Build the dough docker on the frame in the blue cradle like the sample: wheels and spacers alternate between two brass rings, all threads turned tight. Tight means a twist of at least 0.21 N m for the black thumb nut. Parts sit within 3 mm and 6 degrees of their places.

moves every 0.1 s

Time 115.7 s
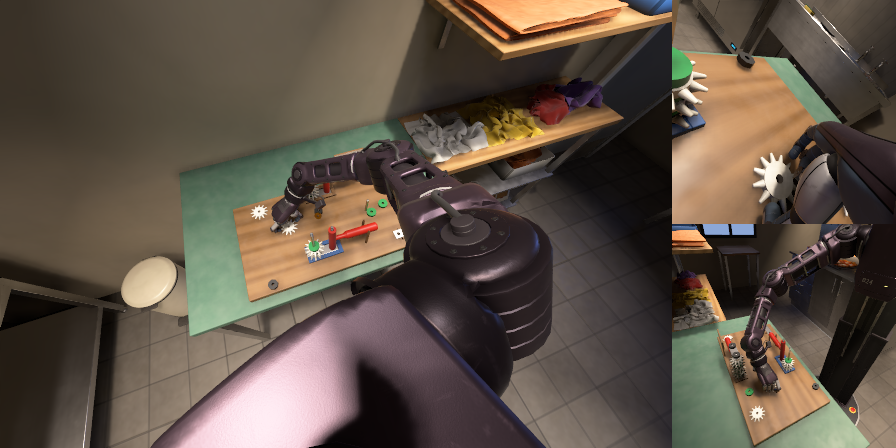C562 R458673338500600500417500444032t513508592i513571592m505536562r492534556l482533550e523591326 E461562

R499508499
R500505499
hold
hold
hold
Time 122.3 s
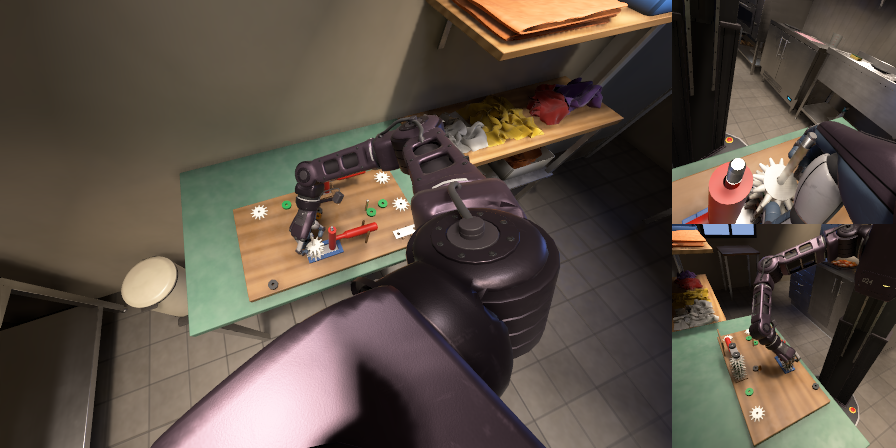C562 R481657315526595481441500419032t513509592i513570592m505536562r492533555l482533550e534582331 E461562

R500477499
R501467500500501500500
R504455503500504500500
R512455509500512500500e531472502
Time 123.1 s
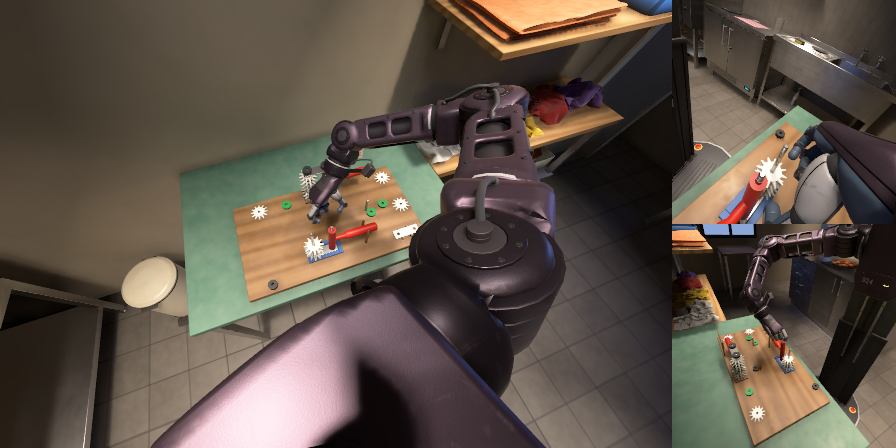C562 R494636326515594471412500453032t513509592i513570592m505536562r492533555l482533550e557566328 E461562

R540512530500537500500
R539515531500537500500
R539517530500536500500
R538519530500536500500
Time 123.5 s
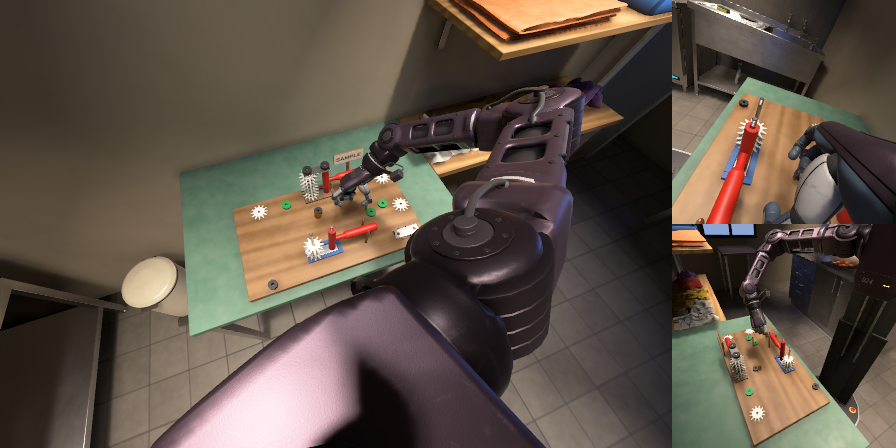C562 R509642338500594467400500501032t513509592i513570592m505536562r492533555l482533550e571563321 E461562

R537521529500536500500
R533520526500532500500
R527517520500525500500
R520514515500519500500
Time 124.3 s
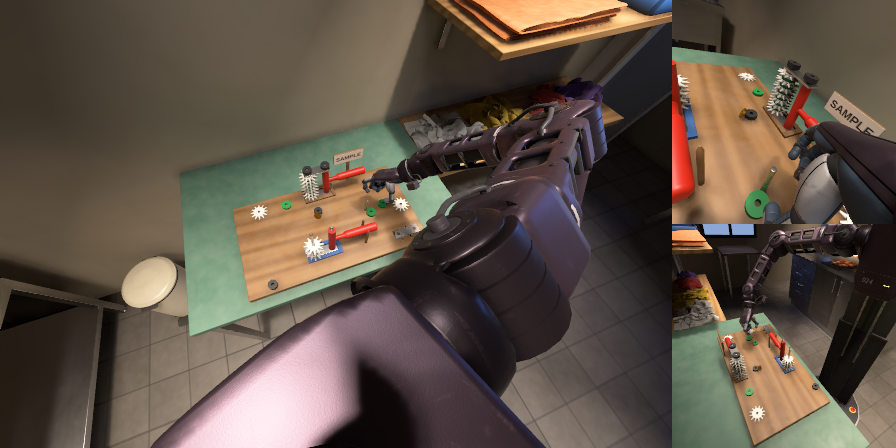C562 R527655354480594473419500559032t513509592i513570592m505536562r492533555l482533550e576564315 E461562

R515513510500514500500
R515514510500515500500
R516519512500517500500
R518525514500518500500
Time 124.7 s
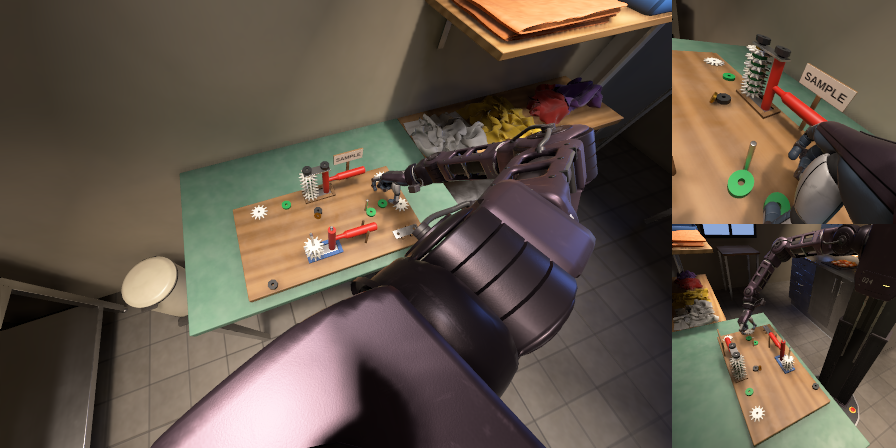C562 R533660358475594476431500572032t513509592i513570592m505536562r492533555l482533550e578571312 E461562

R514526511501514500500e497530489
R508522506501509500500e496527490
R503513502e497517494
Re498508497
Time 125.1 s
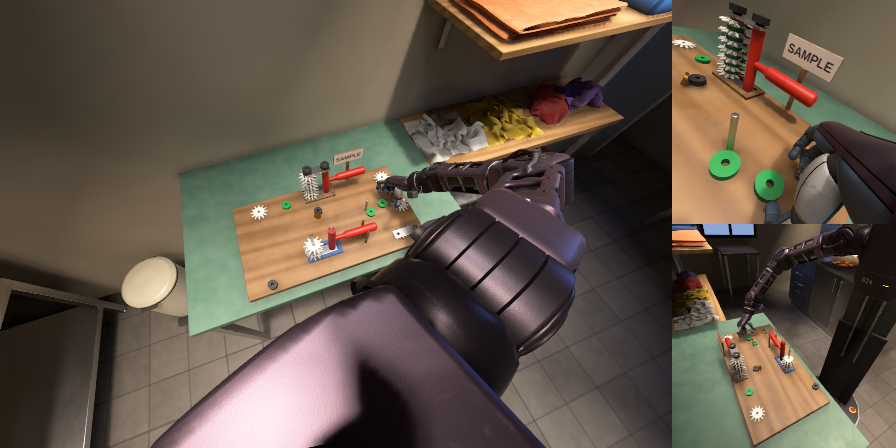C562 R537669361472594481442499581032t513509592i513570592m505536562r492533555l482533550e577580308 E461562

R499500499500500499500
hold
hold
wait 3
R499499501
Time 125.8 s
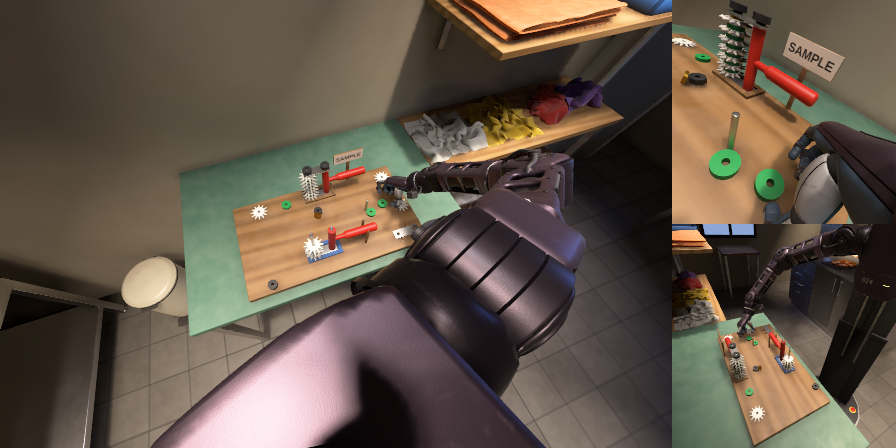C562 R537669361472594480442500581032t513509592i513570592m505536562r492533555l482533550e577580308 E461562

hold
hold
hold
R497505498t500503499i501495499
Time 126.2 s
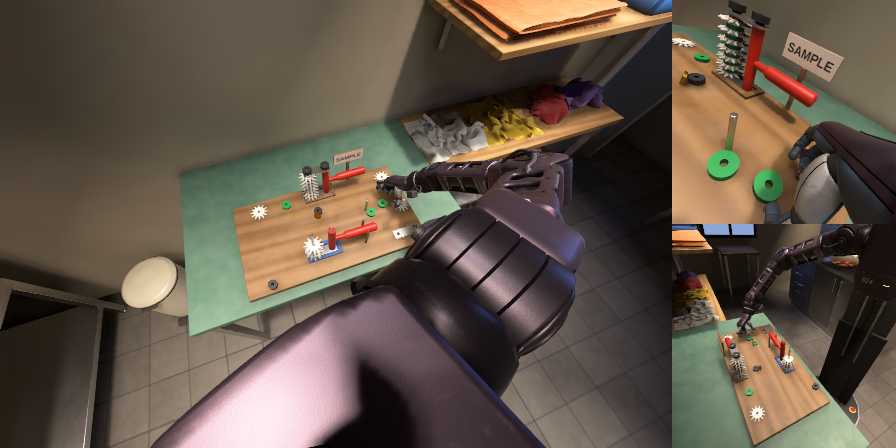C562 R537669361472594480442500581032t513509592i513570592m505536562r492533555l482533550e576580308 E461562

R495511496t500505499e496515495
R495513496e495518494
R496511497t500504500i500497500
R497507498t500501500i500500501
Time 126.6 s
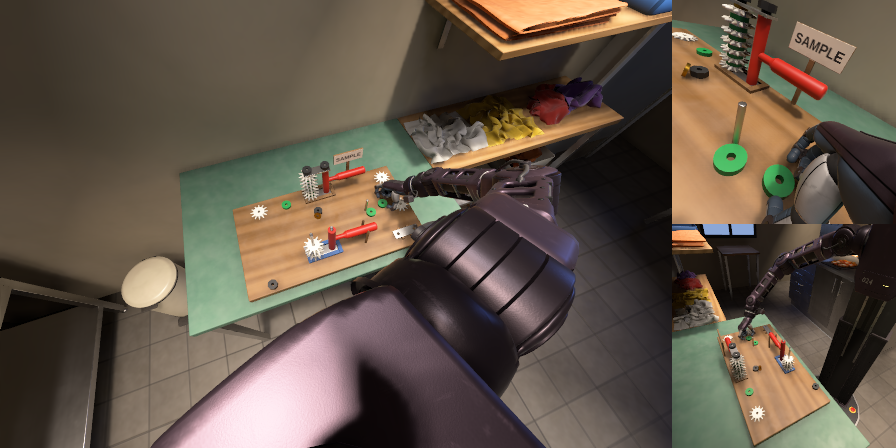C562 R535673360472594480442500581024t513513591i513565591m505536562r492533555l482533550e575585307 E461562

R498505498t500502500i500497500m500500499
Rt500499500i500501500m500501500
Ri500501500m500500501
Rm500500501
R499500499t500499500
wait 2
Rt501505500i501494500
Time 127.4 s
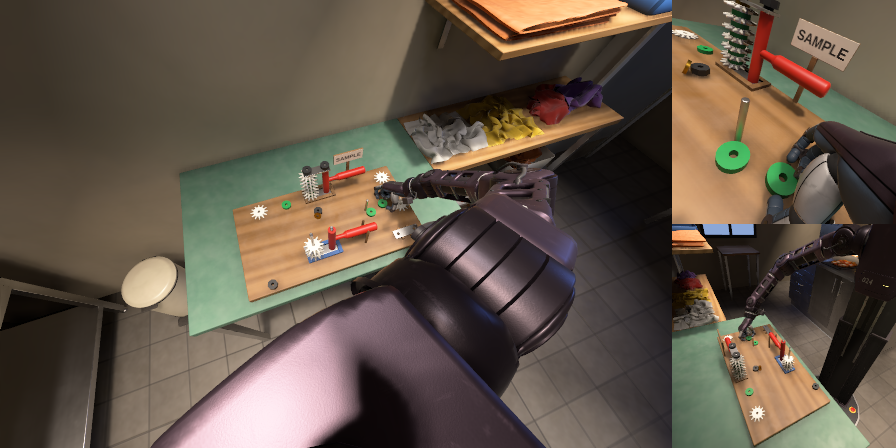C562 R535675360472594480442500581024t513514590i513565591m505537563r492533555l482533550e574587306 E461562

Rt501511500i501488500
hold
Ri500498500
Rt499497499i500498498m500500499
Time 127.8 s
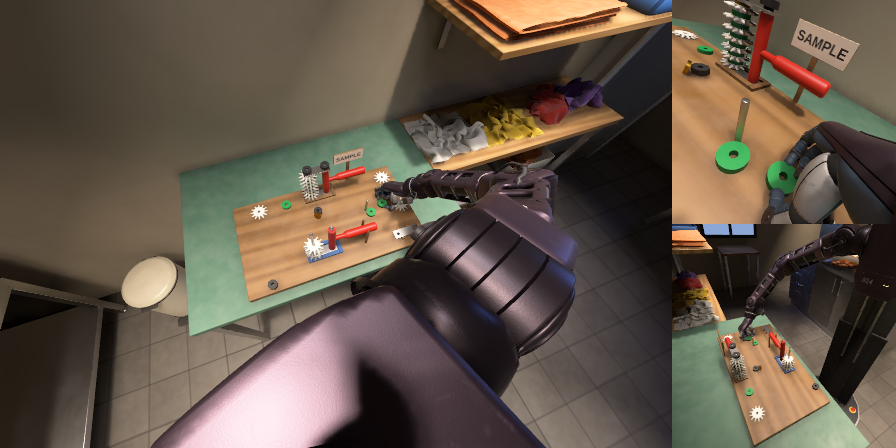C562 R535675360472594480442500581014t514520591i514558592m505537563r492533555l482533550e574587306 E461562

Rt500499498i501495497m500500497r500500498l501500498
hold
Rt501504499i501495499m500500497r500500497
R499497499m500500497l501500498e501503497
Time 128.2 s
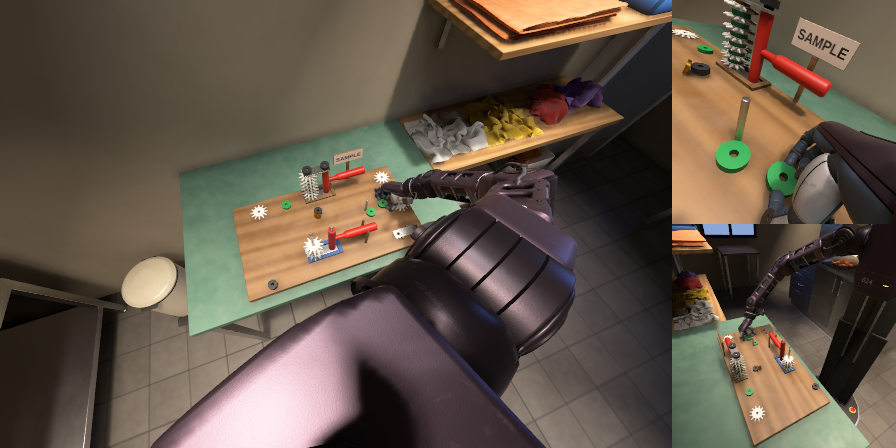C562 R535675360472594480442500581016t514518590i514557591m505537560r492533553l482533548e574587306 E461562

R498489499500499500500t499502500i500497500r500500498e506496497
R495479497500496500500t499501500m500500497r500500498l500500498e510487498
R489467491500490500500r500501498l500501499e514476501
R481460485500482500500m500500499e513471503
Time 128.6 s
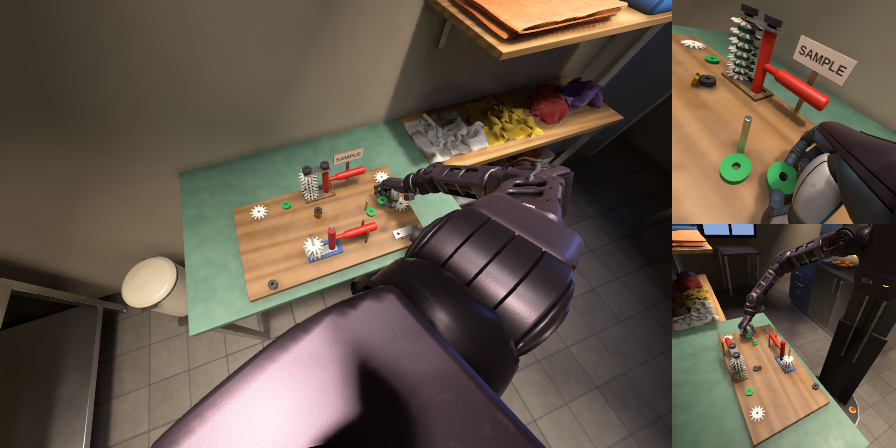C562 R534669359473594480439500579015t514519591i514558592m505537557r492533551l483533546e578582306 E461562

R473459479500475500500t500501499e508471508
R468463476500471500500t500502499i501496499e501475512
R466468474499468500500i501495498r499501499l500500499
R464471474499466500500t500504499i501493498m500501499
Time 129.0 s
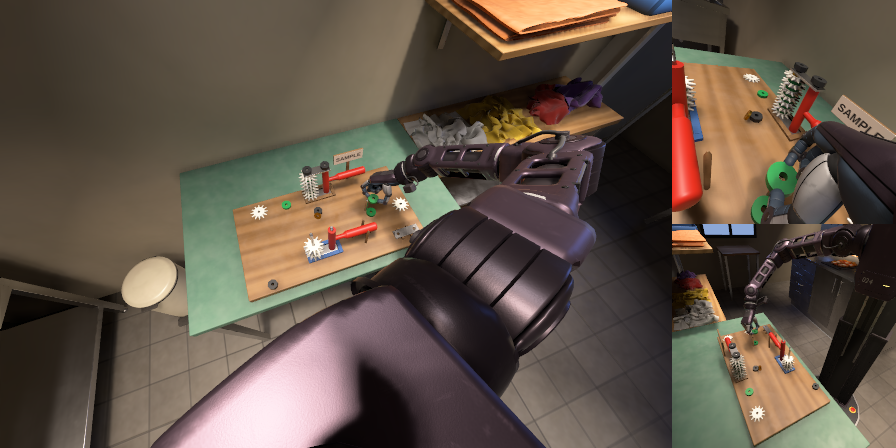C562 R523653350483594471414500551015t514519591i514557592m505537556r492534550l482534546e580572309 E461562

R463474472499465500500m500501498r500501498l500501498
R463477471500465500500
R462480471500465501500t500504498
R461481471500464501500
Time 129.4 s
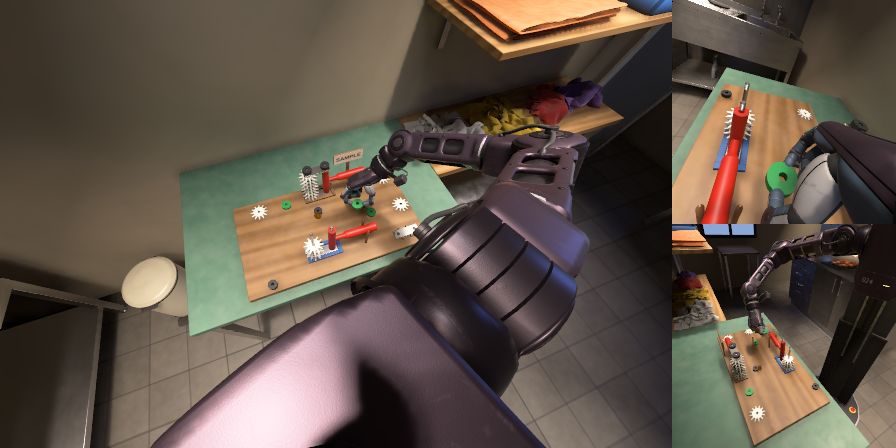C562 R511645340497594467401500511015t514519591i514557592m505538554r492535548l482535544e575574313 E461562

R461484470499465500500e472522514
R461485470499464499500e467521516
R461487469500464500500e462517519
R461490469500464500500e457512521
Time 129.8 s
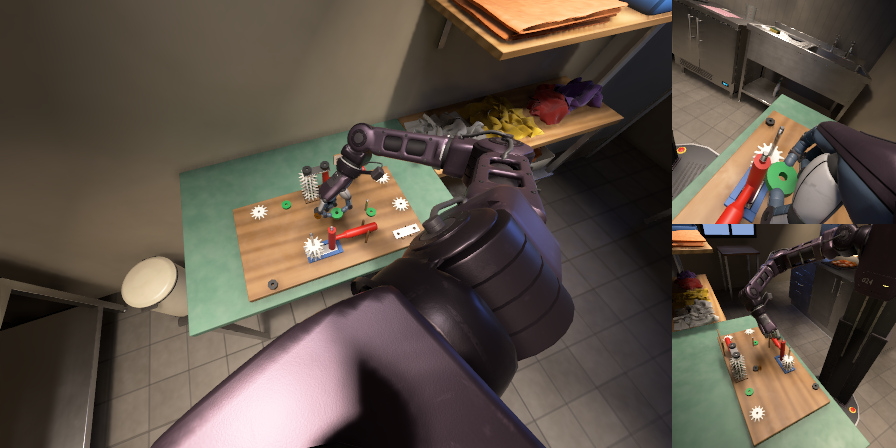C562 R495638327514594469409500458015t514519591i514557592m505538554r492535548l482535544e563582319 E461562

R463493469500465500500t500503499i501494498e453506522
R466497472500467500500e452501521
R473503478500475500500t499502499i501495498e459499516
R482508485500483500500t499501499m500499501r500500501l500500501e470500510
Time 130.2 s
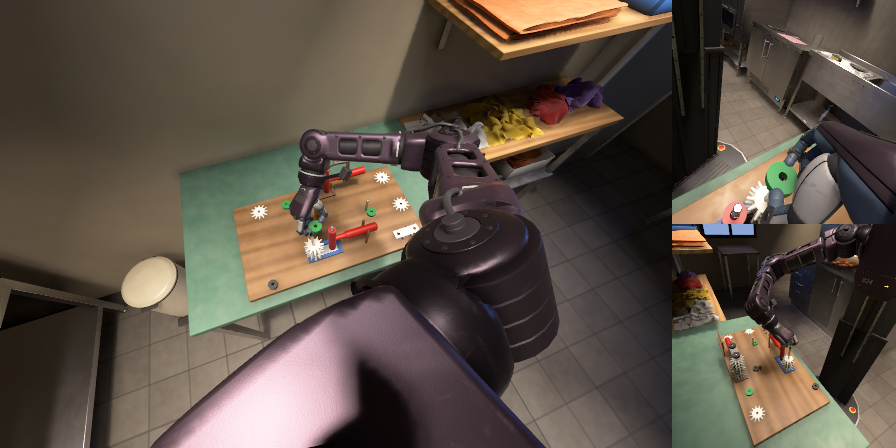C562 R483637318525594478433500426015t514519591i514557592m505538554r492535548l482535544e545584327 E461562

R492507492500492500500t499502499m500499502l500499501e485501504
R497503496r500500502l500499502
hold
Rt500502499m500500501
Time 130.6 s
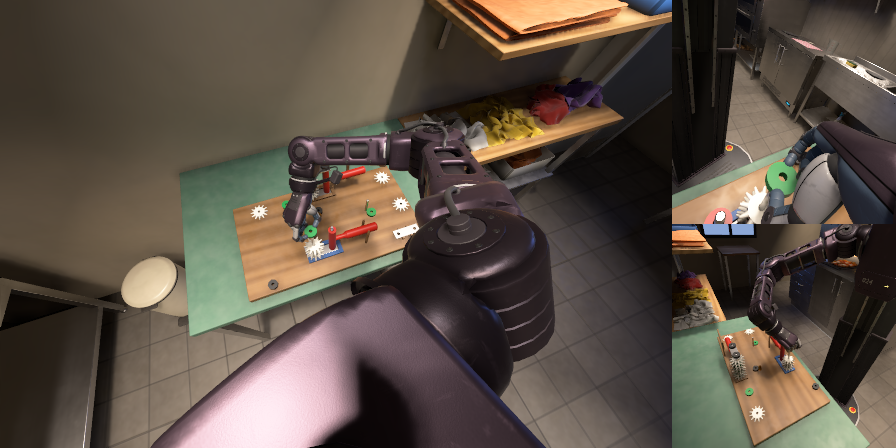C562 R480639315527594480441500419015t514519591i514557592m505537556r492535550l482534546e541584328 E461562

hold
hold
hold
R500500498
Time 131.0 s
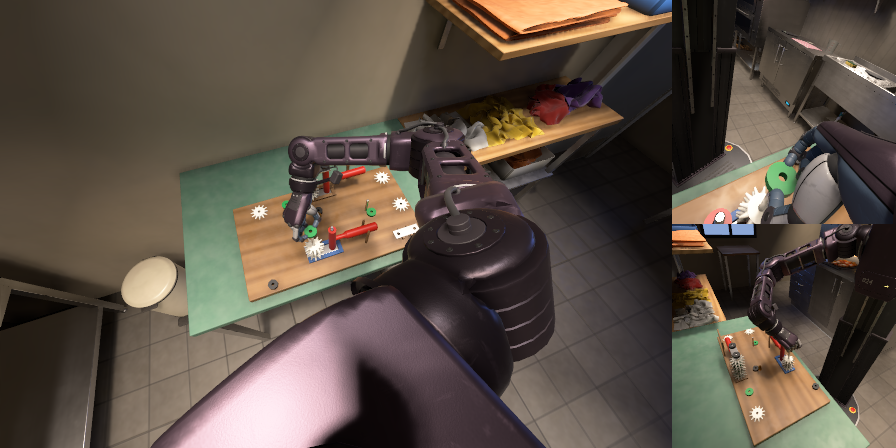C562 R480639315527594480441500419015t514519591i514557592m505537557r492535550l482534546e541584328 E461562

hold
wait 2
R500500499
R500502499
R500504500e499496502
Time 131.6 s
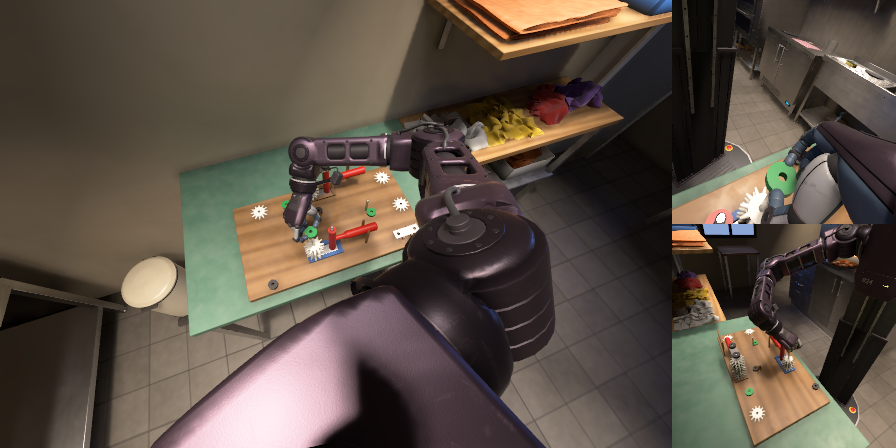C562 R480640315527594480441500419015t514519591i514557592m505537557r492535550l482534546e542584328 E461562

R500505499e499495503
R500504500e499495503
R500505499e499497502
R500504499
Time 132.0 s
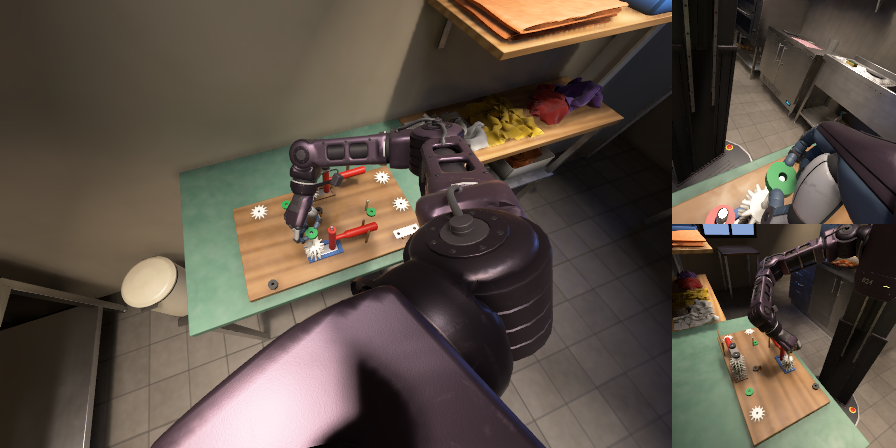C562 R480641315527594480441500419015t514519591i514557592m505537557r492535550l482534546e541582329 E461562

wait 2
R499500499
hold
R499501499
R500509499e497500501
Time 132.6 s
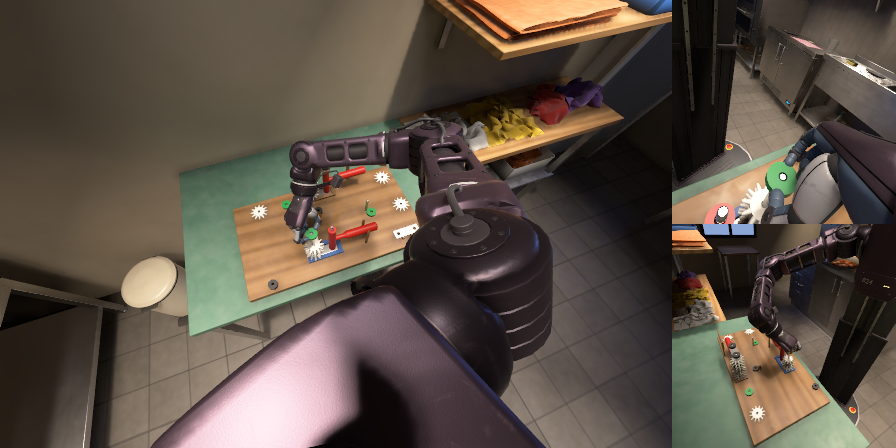C562 R480642315527594480441500419015t514519591i514557592m505537557r492535550l482534546e541582329 E461562

R500518499e494500501
R499527499e490502501
R499530499e489505500
R500528499
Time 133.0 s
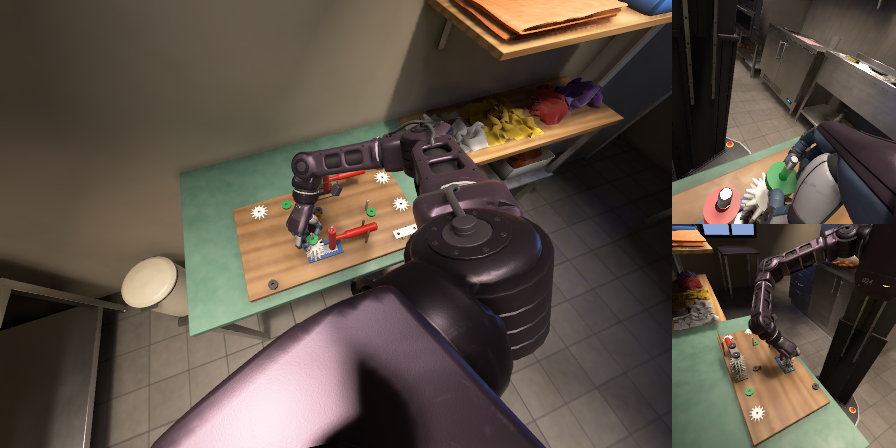C562 R480650315528594480441500419015t514519591i514557592m505537557r492535550l482534546e537584329 E461562

R500521499t500503499i501494498
R500512499t500502499i501495498m500500499r500500499l500500499
R500505499
Rm500500501r499500500
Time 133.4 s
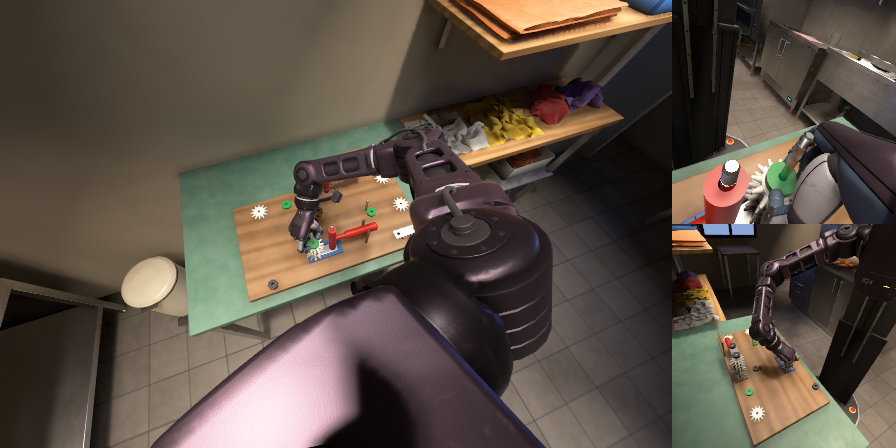C562 R480658315527594480441500419015t514519591i514557592m505537556r492535550l482534545e535586328 E461562

Rm500500501r500500501l501500501
hold
Rt500501499i500498499
Rt499500500i500499500m500500499r500500499l499500499
Rt500498500i500502500
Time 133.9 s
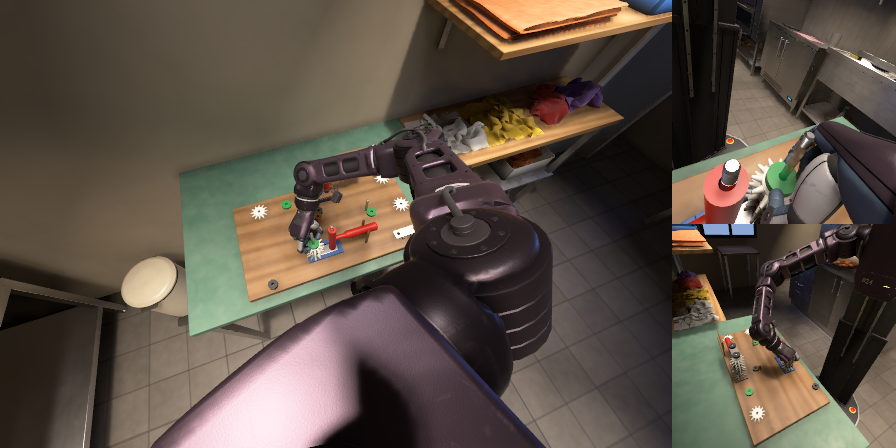C562 R480658315527594480441500419015t514519591i514558592m505537557r492535551l482534546e535586328 E461562

Rt500495501i500504500
Rt499491500i499511499m500500502r500500501l500500501
Rt499490501i499512500m500500504r500499503
Rt499494500i499508500m500500505r500498503
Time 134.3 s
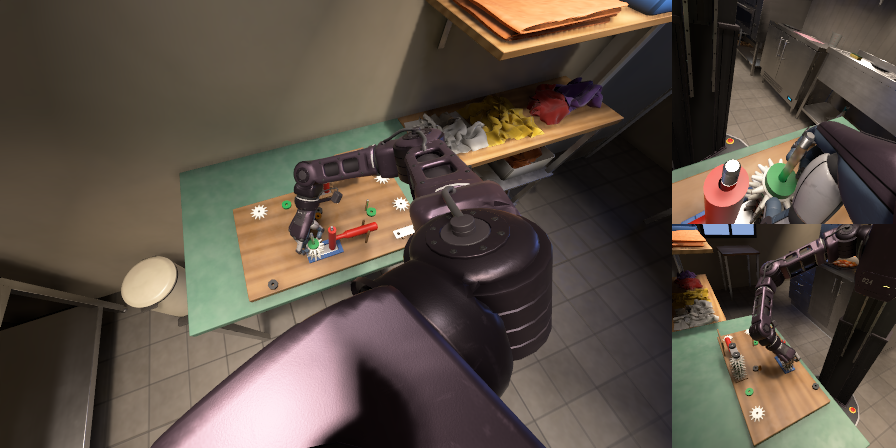C562 R480658315527594480441500419029t513510592i514568592m505537558r492535551l481534546e535586328 E461562

Rt499498500i499502500r500499503l501500501
R499499499m500500502
R499497499r500500502l500500501
R500494499m500500501l500500501
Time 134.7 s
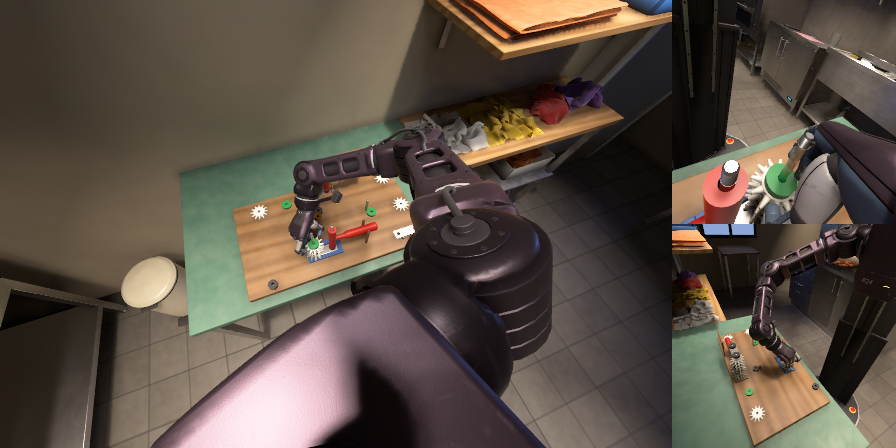C562 R480658315527594480441500419032t512508592i513570592m505537562r492534554l482534547e535586328 E461562

R500491499l500500501
R500485499r500500501l501499503
R500477499
R501466500500501500500
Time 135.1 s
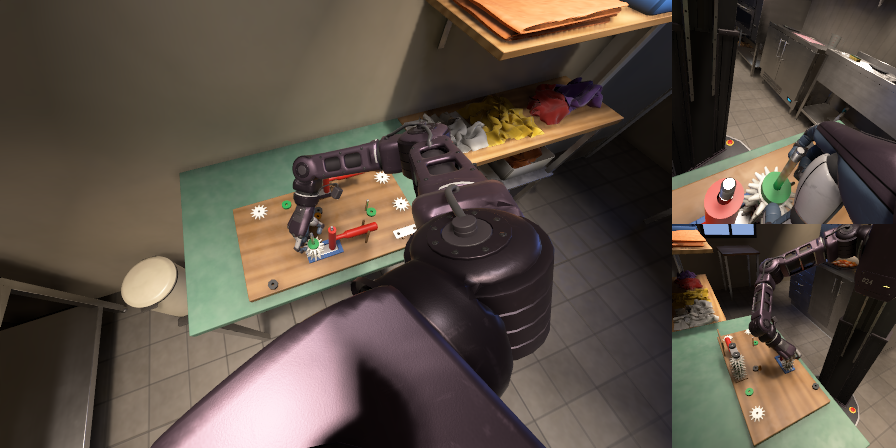C562 R480653315527594480441500419032t512508592i513570592m505537562r492533555l482533549e537583329 E461562

R505456502500503501500
R515454509501509502500
R530462517502516503500e548467496
R542478524503523503500e557469487
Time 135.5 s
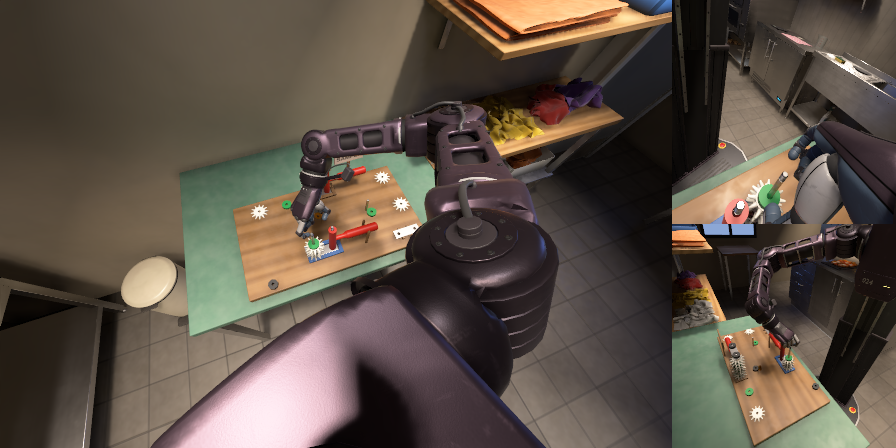C562 R486636319523595479432500427032t512508592i513570592m505537562r492533556l482533550e550573330 E461562

R548493528504526504500e557473480
R550505530505527504500
R550511530506527503500
R549515529507527502500
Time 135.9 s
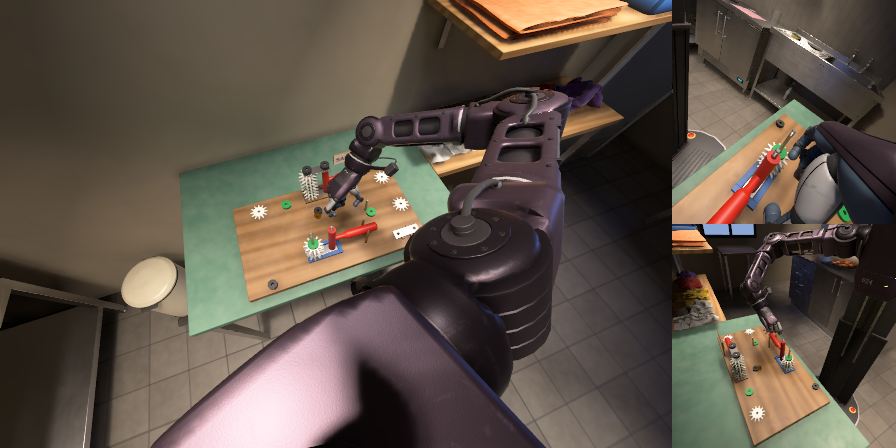C562 R504636330510597479411500455032t512508592i513570592m505537562r492533556l482533550e569564322 E461562

R548517528507527502500
R548520528507527502500
R547521528507526501500
R546523528507526500500
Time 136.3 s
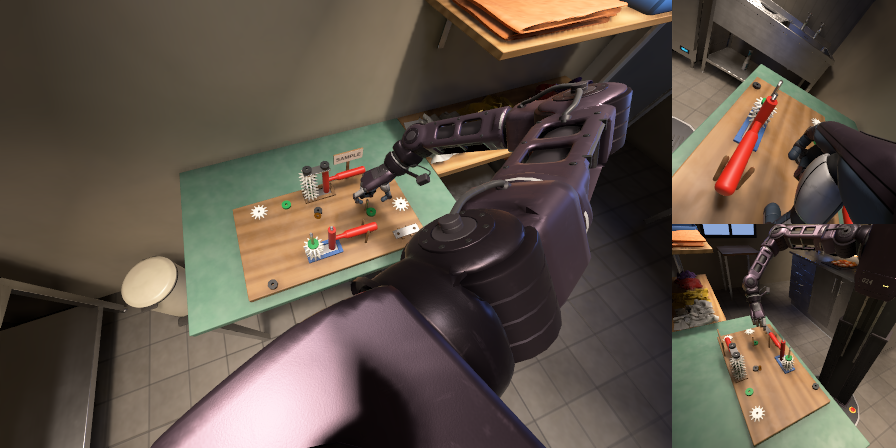C562 R523643342501599486400500490032t512508592i513570592m505537562r492533556l482533550e578558315 E461562

R545525528507525500500
R537523522506521499500
R524516514504514499500
R512509507502507499500
